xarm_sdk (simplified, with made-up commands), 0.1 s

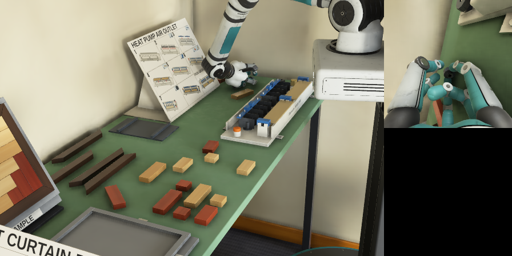R 392 -564 20, -48 -77 -42, 65 2 -76, 28, tips 0 -27 147, 17 -6 148, -12 -17 93, -11 14 148, -25 -8 146. Base. Camera 221 1479 688, 18 -90 -40, -98 -19 -3
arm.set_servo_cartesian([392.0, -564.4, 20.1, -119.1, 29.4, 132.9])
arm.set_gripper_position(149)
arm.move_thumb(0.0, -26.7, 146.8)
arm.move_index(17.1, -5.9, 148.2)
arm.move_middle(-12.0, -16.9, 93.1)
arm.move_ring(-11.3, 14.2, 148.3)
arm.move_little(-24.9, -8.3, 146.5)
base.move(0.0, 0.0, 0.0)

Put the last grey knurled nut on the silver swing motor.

arm.set_servo_cartesian([393.1, -561.8, 18.5, -121.4, 28.7, 131.8])
arm.set_gripper_position(144)
arm.move_thumb(0.0, -26.8, 146.9)
arm.move_index(15.3, -5.5, 146.2)
arm.move_middle(-11.9, -16.7, 93.2)
arm.move_ring(-9.2, 13.8, 146.3)
arm.move_little(-25.5, -8.3, 147.2)
base.move(0.0, -0.1, 0.0)
